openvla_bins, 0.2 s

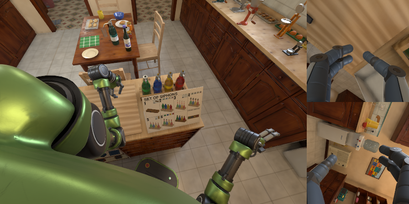R 607 198 626, 94 -8 33, 12 -82 -55, 80, tips 0 -49 145, 12 47 146, -12 48 146. L -246 -55 807, -7 60 80, 64 -59 50, 18, tips 0 18 146, 12 -17 147, -12 -17 147. Base. Camera 885, 0 -53 -85

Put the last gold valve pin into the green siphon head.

128 128 128 128 128 128 163 128 128 128 128 128 128 128 128 128 96 149 127 128 127 125 37 128 128 128 128 128 128 128 128 128 128 128 128
